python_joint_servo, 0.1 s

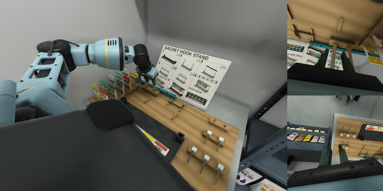R joints 126 30 -82 114 -78 93 -126, 413 -75 1143, 15 9 -98, -52 85 0, 22. L joints 126 78 -111 106 75 -66 44, 513 473 1002, 42 9 -90, -20 98 0, 40. Torso joints 462. Base. Head 51 41. Camera 131 66 1386, 47 58 -66, 78 -63 0
right.servo_j([2.204, 0.525, -1.432, 1.981, -1.366, 1.625, -2.205])
right.gripper.move(0.022)
left.servo_j([2.201, 1.355, -1.933, 1.852, 1.305, -1.146, 0.760])
left.gripper.move(0.040)
torso.move(0.462)
base.move(0.000, 0.000, 0.000)
head.move(0.895, 0.723)

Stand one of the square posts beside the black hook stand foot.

right.servo_j([2.203, 0.525, -1.432, 1.979, -1.366, 1.625, -2.207])
left.servo_j([2.172, 1.316, -1.936, 1.796, 1.308, -1.112, 0.751])
head.move(0.894, 0.724)
